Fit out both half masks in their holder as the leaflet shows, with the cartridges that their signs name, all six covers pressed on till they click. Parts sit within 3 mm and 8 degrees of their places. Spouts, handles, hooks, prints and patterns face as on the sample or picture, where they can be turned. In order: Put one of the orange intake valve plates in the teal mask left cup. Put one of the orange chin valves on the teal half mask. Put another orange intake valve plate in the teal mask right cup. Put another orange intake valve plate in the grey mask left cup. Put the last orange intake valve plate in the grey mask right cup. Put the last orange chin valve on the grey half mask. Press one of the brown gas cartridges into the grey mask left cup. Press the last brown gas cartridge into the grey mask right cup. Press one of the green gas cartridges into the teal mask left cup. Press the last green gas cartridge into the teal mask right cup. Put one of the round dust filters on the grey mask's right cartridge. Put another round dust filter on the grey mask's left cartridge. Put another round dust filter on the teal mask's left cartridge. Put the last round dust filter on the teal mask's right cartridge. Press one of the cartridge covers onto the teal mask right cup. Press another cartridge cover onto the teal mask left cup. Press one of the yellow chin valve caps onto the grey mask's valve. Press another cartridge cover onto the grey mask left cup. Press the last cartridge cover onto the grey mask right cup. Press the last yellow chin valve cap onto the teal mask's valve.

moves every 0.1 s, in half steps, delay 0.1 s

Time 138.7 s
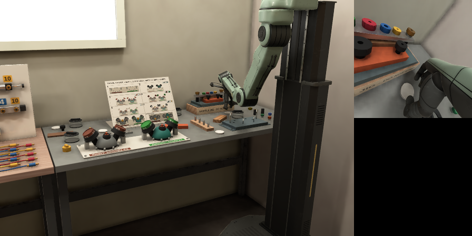C516 R591636783500600500557501582033t521521632i521592634m508553590r486549579e595592673

hold
R500512500502502499500
R500524500
R500530500
R500530500
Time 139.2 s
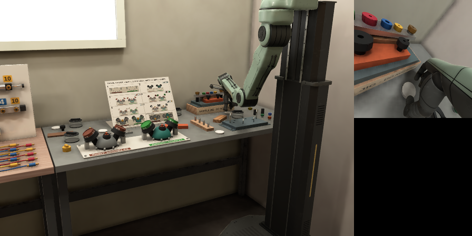C516 R591639784500600500558500581033t521521632i521592634m508553590r486549579e595593673

R500524500
R500516500
R500508500
hold
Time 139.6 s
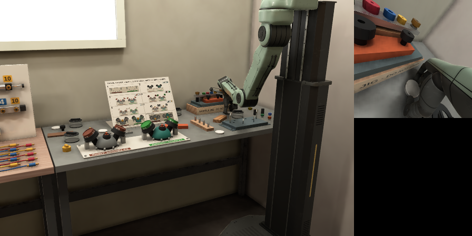C516 R591644784500600500558500581033t521521632i521592634m508553590r486549579e595593672

hold
Rt501501497i501499497
Rt502505496i501495496
Ri501495497
Ri501496499
Rt499498502i500499500
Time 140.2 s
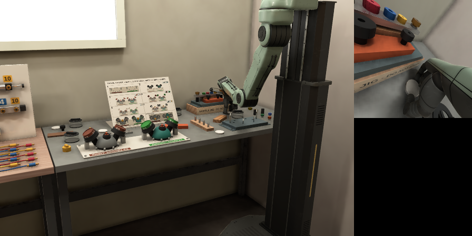C516 R591644784500600500558500581028t522524629i522589630m508553590r486549579e595593672

Rt499500502i500497499m500499498r500500499
Rt499502501m500499496r500500496
Rt500503499i500497499
Rt501505497i500496499m500500496r500500496
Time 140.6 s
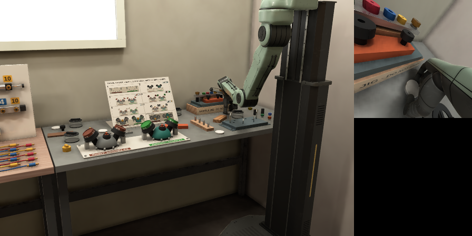C516 R591644784500600500558500581027t521523630i522587630m508552588r486549578e595593672

Rm500500496r500500497
R500502500i500496500m500500496r500501497
R500504500m500500497
R500504500i501496500m500501498r500501498
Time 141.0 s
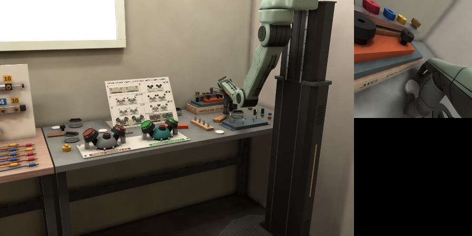C516 R591644784500600500558500581024t522526628i522585630m508552583r486549573e595593672

R502504499t501503500
R502506499m500501499
Ri500497500m500500498r500500499
Rt500501500i500498500m500500499
